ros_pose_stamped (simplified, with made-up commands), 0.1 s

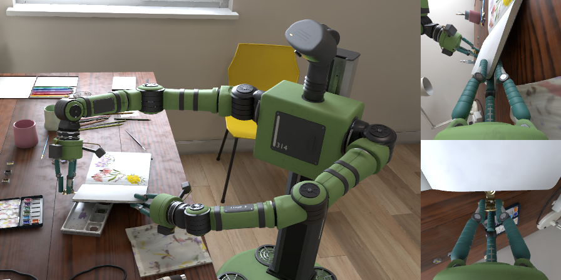R 560 -511 51, 31 20 -93, 33 89 30, 19. L 499 -294 68, -13 -95 -27, -66 29 -69, 17. Camera 1330 407 874, -76 -44 -48, -54 84 7
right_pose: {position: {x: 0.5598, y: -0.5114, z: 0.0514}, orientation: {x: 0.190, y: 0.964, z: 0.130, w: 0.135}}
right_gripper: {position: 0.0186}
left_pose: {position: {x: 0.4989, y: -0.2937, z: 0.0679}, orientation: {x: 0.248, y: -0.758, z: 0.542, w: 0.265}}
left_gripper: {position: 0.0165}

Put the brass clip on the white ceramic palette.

right_pose: {position: {x: 0.5652, y: -0.5080, z: 0.0524}, orientation: {x: 0.173, y: 0.967, z: 0.133, w: 0.133}}
right_gripper: {position: 0.0000}
left_pose: {position: {x: 0.4966, y: -0.2917, z: 0.0679}, orientation: {x: 0.262, y: -0.754, z: 0.546, w: 0.255}}
left_gripper: {position: 0.0000}
